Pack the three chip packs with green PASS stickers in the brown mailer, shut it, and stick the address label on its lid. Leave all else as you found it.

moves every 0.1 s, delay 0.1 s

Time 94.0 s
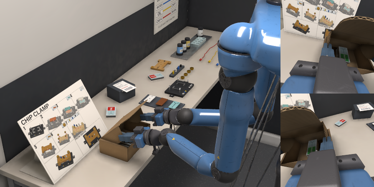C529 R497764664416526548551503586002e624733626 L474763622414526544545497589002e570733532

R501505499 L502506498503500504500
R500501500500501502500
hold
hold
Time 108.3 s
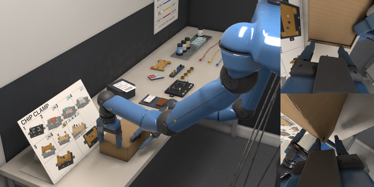C529 R490775627430553453569568475048e606732631 L463772623503600505588500453080e523710570

R500496500 L500503499
R503487499 L501494498
R506474498500501500500 L505481495500501502500
R510466499500504501500 L511470490501501504500
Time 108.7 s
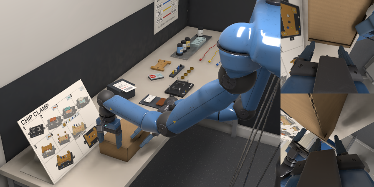C529 R491770627430554453569568475047e609733630 L463768622502600505588501453080e525712568

R510466510502511502500 L523474480501501507500
R509471523504518504500 L532484472502500510500
R506472539503522508500 L533493470503500511500
R504472552501524510500 L528497474503501510500
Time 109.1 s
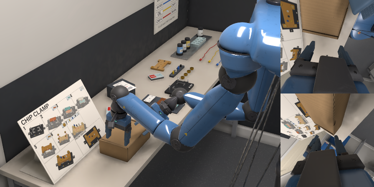C529 R495758634420552470560572465047e616733628 L473761613490599508587512453080e535721561

R504476561501524508500 L517500484501501506500
R506484564501523505500 L507501494500500502500
R508499564502523502500 L501501499
R510512561505524499500 L500501500
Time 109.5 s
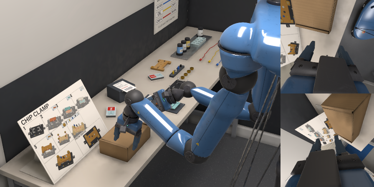C529 R497749664410543505534578447047e622733626 L480760607483598510586520452080e547728552

R510520551509523497500
R508523540513520497500
R502519528515515500500
R494514520517510502500
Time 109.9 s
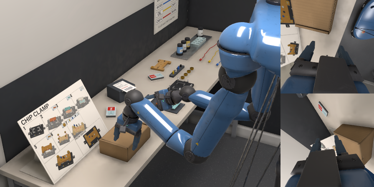C529 R500757682417541538521586453047e621733627 L480760607483598510586520452080e547728552

R482509520517506503500
R474505525515504502500
R474505532511507495500
R478506536507511489500
